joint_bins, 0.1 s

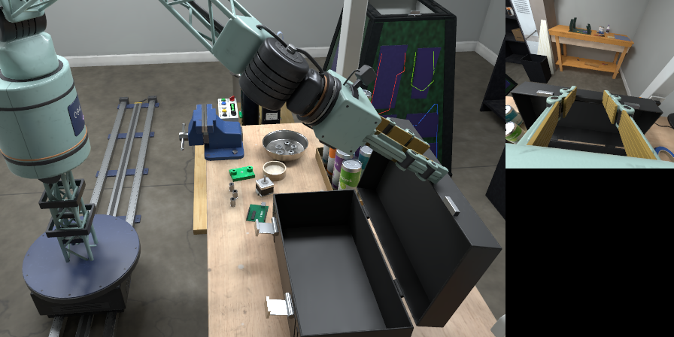R joints 48 61 54 -111 -42 -93, 1008 -767 1234, 85 0 -53, 0 -100 0, 69. Torso joints 265. Base. Camera 634 -1417 1713, 7 80 -59, 100 -9 0

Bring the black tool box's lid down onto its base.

131 124 140 143 127 111 83 128 128 128 128
